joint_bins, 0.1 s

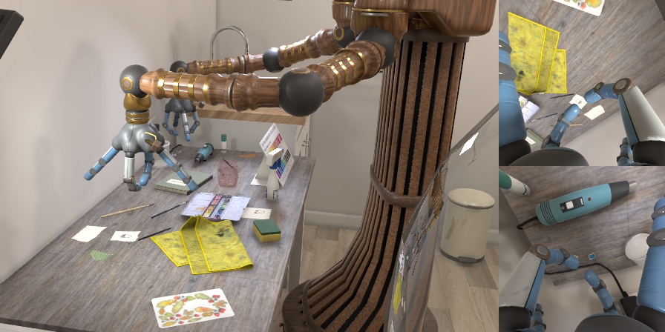R joints 56 70 -88 73 73 -86 -2, 754 -466 91, -2 5 -100, 95 32 -1, 20, tips 0 -20 163, 146 0 158, 0 20 163, -146 0 158. L joints 63 82 -90 85 82 -89 -77, 723 498 220, 0 0 -100, 17 99 0, 20, tips 0 20 163, 146 0 157, 0 -20 163, -146 0 157. Torso joints 345. Base. Camera 417 1830 749, 1 -95 -33, -100 -2 3

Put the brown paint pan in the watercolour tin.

126 126 128 119 127 131 122 26 128 128 128 128 128 128 128 128 128 128 128 128 128 128 128 128 128 128 128 27 128 128 128 128 128 128 128 128 128 128 128 128 128 128 128 128
